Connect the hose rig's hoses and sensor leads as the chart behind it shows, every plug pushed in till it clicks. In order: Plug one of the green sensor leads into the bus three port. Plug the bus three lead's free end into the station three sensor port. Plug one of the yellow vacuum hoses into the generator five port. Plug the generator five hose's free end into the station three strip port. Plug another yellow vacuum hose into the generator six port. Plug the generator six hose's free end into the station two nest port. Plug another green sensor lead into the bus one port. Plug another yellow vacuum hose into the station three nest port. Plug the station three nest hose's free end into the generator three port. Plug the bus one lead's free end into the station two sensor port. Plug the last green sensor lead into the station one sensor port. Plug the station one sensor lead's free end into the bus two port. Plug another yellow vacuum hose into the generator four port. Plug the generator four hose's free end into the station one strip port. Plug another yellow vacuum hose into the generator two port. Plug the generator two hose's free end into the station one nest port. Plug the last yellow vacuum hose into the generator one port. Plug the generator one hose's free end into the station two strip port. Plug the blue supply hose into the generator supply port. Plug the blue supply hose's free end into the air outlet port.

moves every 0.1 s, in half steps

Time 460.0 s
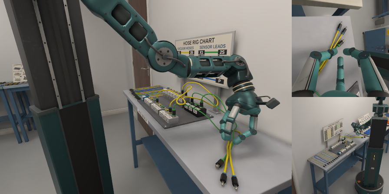C518 R563572352452579461415469542018t500482653i515509652m485509653e512507371

hold
hold
hold
R499498498501506494500
R500498496504514488500
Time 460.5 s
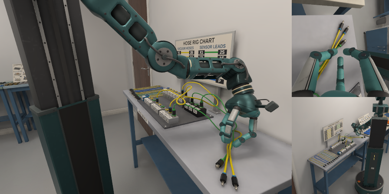C518 R563573352453580462415471543018t500482653i515509652m485509653e511507371

R499498494507520484500
R497496492508524483500
R496496493507526481500
R497494495508528479500
R497496495508528479500
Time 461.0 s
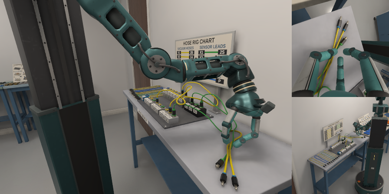C518 R562572350461589477422481559018t500482653i515509652m485509653e505512367

R496496493508528479500
R496496493510530478500
R496496493511530479500
R497498495509528480500
R497498495509528480500
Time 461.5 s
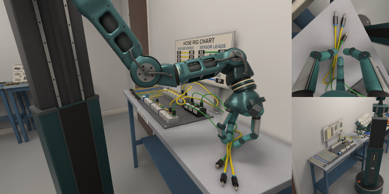C518 R562571349476597494437490577018t500482653i515509652m485509653e499517363

R497498495511530479500
R497496495511530479500
R495498496509528480500
R495498496509528480500
R497498495511530479500
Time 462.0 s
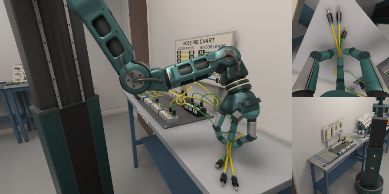C518 R561571349496600507459492591018t500482653i515509652m485509653e491521361

R497498495511530479500
R497498495511528479500
R495498496511528479500
R496500498511530479500
R496500498509530480500
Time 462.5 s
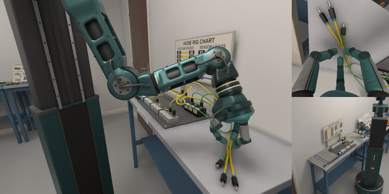C518 R561570348519597515483488598018t500482653i515509652m485509653e483524360

R496498498509528480500
R495498496511528479500
R498500497512530481500
R498500497512530481500
R496500498511528479500
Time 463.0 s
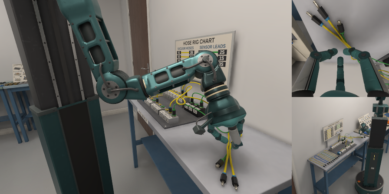C518 R561570347540590516507480598018t500482653i515509652m485509653e474527360

R496498498511528479500
R496498498512530481500
R496500498513530480500
R496500498513528480500
R496500498512528481500
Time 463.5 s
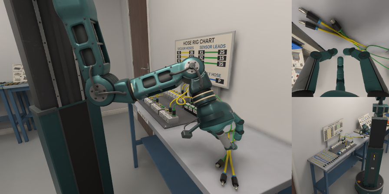C518 R561569346560579511528466590018t500482653i515509652m485509653e466528360

R497500499512530481500
R497500499512530481500
R496500498512528481500
R499500498512528481500
R497500499513530480500
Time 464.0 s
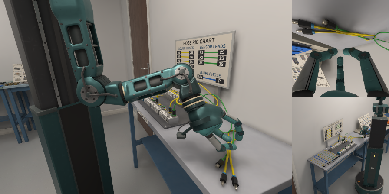C518 R560569345575566501543451576018t500482653i515509652m485509653e459529361

R499500498513530480500
R497500499512530481500
R497500499512528481500
R499500498514528482500
R499500498514530482500
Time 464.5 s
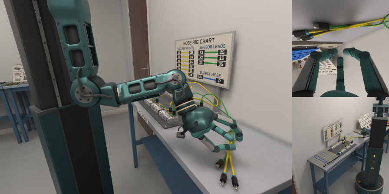C518 R560568344584552486551434556018t500482653i515509652m485509653e455529361

R497500499514530482500
R497500499514528482500
R500500500514528482500
R500500500513530483500
R499500498513530483500
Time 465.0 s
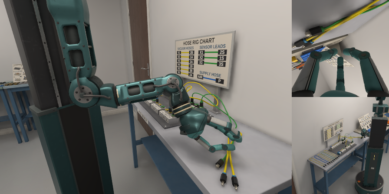C518 R560568344586542470550421534018t500482653i515509652m485509653e454529361

R499500498514530482500
R499500498514528482500
R500498500514528482500
R502498499514530482500
R502500499514530482500
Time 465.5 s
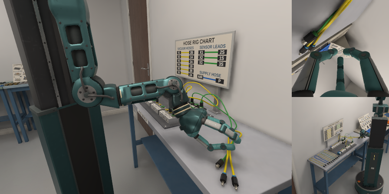C518 R560568343580532450541409508018t500482653i515509652m485509653e456529362

R499500498514528482500
R499500498515528483500
R499498498515530483500
R499500498515530483500
R502500499515528483500
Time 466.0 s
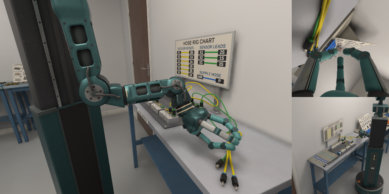C518 R559567342569527433525404486018t500482653i515509652m485509653e460529363

R502500499515528483500
R501500497515530483500
R501498497514530482500
R502498499515528483500
R502500499515528483500
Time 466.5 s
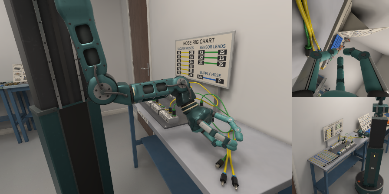C518 R559567341553528420503405469018t500482653i515509652m485509653e465528364

R501500497515530483500
R501500497515530483500
R501500497515528483500
R501500497517528482500
R501500497517528482500
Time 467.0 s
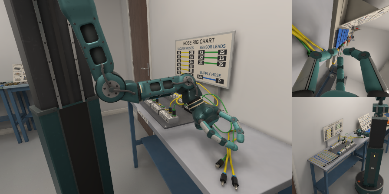C518 R559567340535533412478412458018t500482653i515509652m485509653e471527366

R501500497517530485500
R501500497517530485500
R501500497517528485500
R501502497517528482500
R501500494517528482500
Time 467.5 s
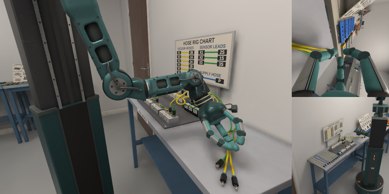C518 R558568340519542411456423454018t500482653i515509652m485509653e476526367

R500502496517528485500
R501502497517528485500
R502502499518530484500
R502502499518530484500
R503502498518528484500
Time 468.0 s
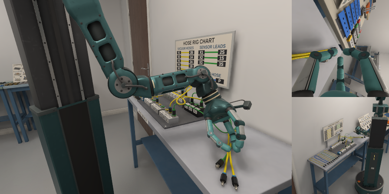C518 R558569339500556417431440459018t500482653i515509652m485509653e481525367

R501504497517528485500
R501504497517528485500
R501502497517526485500
R502500499511516491500
hold
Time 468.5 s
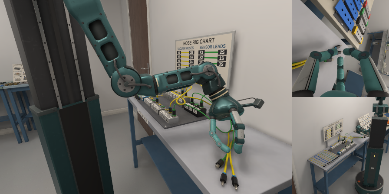C518 R558570339490568427416455469018t500482653i515509652m485509653e484524366

hold
R497500499500500500500
hold
R500500500
R500500500502502499500
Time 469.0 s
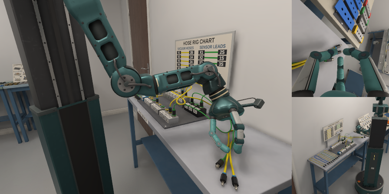C518 R558570339490568427416455470018t500482653i515509652m485509653e483524366

R502502499507512493500
R501504497513522487500
R502502499515524486500
R502504499514522489500
R501508497511518491500
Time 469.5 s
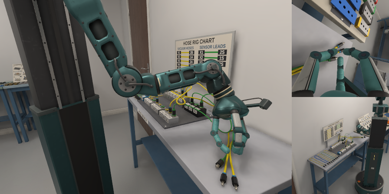C518 R558571339485577438408467481018t500482653i515509652m485509653e485523365

R499512498507512493500
R500510500505506497500
hold
hold
hold
R495514489
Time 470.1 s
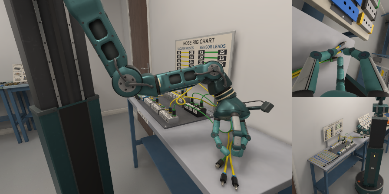C518 R558573339484579441406469484018t500482653i515509652m485509653e485523364

R492530476
R490538469
R491540470
R492540476499502498500
R496536486
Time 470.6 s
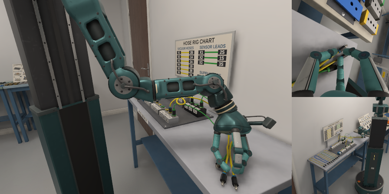C518 R556582333484579441406469485018t500482653i515509652m485509653e483524362

R499528494
R499524498
R499524498t500505500i496498500m501499502
hold
R502522496501500502500t500504500i496498500
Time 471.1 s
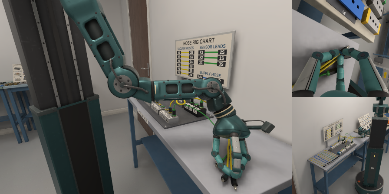C518 R555584332484579440406470485009t500487652i514508652m491505650e484524362

Ri496498500m495503502
Rt500504498i494496497m502499499
Rt500507497i491495495m506497498
R501514497t500505498i494496496m503498499
R501506497
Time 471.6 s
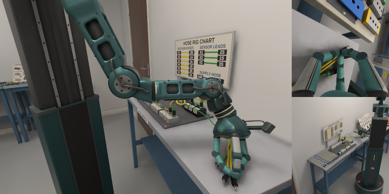C518 R556585332484578440406469485004t500489652i510506652m493504650e484524362

R500496496
R501486497
R499476498
R500466500m504498499
R500458500t500506497i497498498m505497498
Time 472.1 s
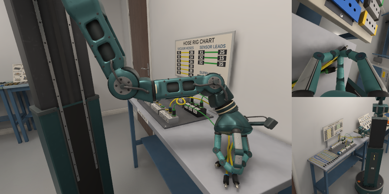C518 R556581331484579441406469485002t500489652i507504650m492505650e483524362

R500454500
R500464500
R500482500
hold
R500500500
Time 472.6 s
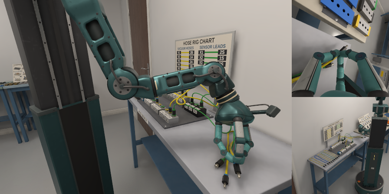C518 R556573331484579441406469485001t500489652i506504649m492504650e482524362

hold
hold
hold
hold
hold
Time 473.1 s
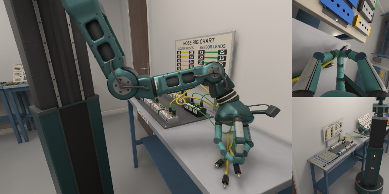C518 R556573331484579440406469485001t500489652i506504649m492504650e483524362

R500518500
R500534500
R500540500
R500538500
R500530500
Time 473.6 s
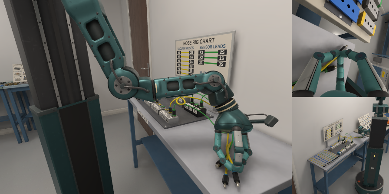C518 R556579331483579440406469485001t500489652i506504649m492504650e483524362

R500522500
R500512500t500503498i499500500m502499499
Rt500497500i505503502m497502501
Rt500494500i508505503m493504502
Rt500494501m493504502
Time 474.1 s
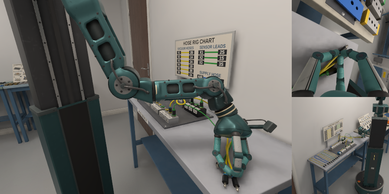C518 R556584331484579440406469485008t500487652i510506651m490506651e483524362

hold
R499496503
R503476512
R506454525
R510448534
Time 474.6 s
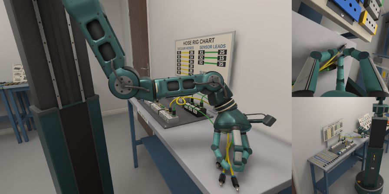C518 R556579334484579441406470485017t500483653i514508652m485509653e483524363

R510460534
R507478522
hold
R500500500
hold
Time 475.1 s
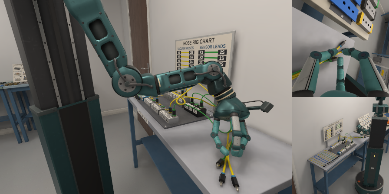C518 R558573339484579440406469485017t500483653i514508652m485509653e485523364

R499502498
R495514489
R491528478
R489538471
R488542470
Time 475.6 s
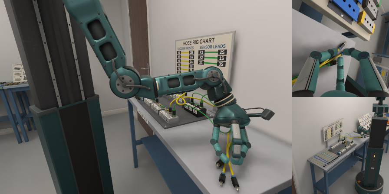C518 R556578335483579440406469485018t500483653i514508652m485509653e483524363

R492540476
R496536486
R499528494
R498524497
R501524497t500505500i496498500m500500502
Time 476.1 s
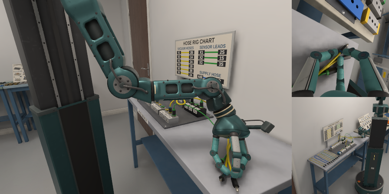C518 R555584332484578440406469485014t500484652i514508652m488507650e483524362

R501524497503500501500
R502522496t500504501i496498500m499500503
Rt500501500i497498499m498501502
Rt500505498i492495496m503498499
R501522494t500506497
